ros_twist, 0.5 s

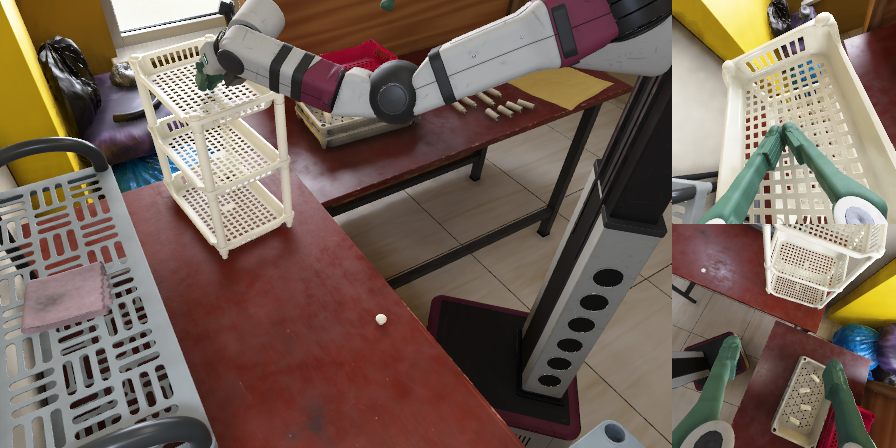R 460 -149 394, 29 41 -86, 81 -59 -1, 100. L 699 125 313, 67 -30 -68, -56 -81 -19, 0. Camera 251 887 763, 19 -70 -69, -97 -26 0

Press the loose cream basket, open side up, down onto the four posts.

right_twist: {linear: {x: 0.000, y: 0.000, z: 0.000}, angular: {x: 0.00, y: 0.00, z: 0.00}}
right_gripper: {position: 0.100}
left_twist: {linear: {x: 0.001, y: 0.000, z: -0.034}, angular: {x: 0.00, y: 0.00, z: 0.00}}
left_gripper: {position: 0.000}
